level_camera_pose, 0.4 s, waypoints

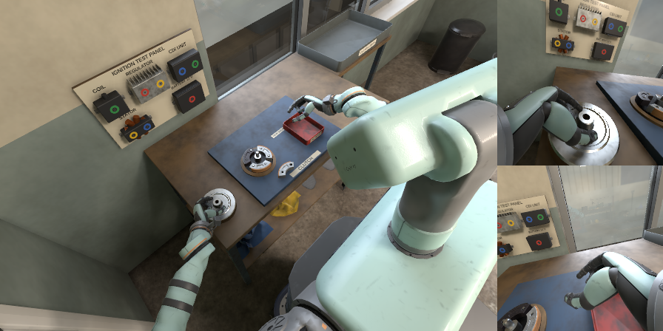R 96 624 632, -79 57 -20, -25 0 97, 20, tips 12 17 104, 13 62 105, 5 37 62. L -173 733 361, 51 57 64, 78 0 -62, 27, tips 13 -12 104, 12 -67 105, 6 -37 62. Base. Camera 1529, -7 82 57, 100 9 0
R524656408421557480475500597020t500500500i500500500m500500500 L457683340551557564578500438027t500500500i500500500m500500500 B500500500

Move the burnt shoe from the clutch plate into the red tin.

Rm500499500 L457683340551557564578500438017t500493500i500508500
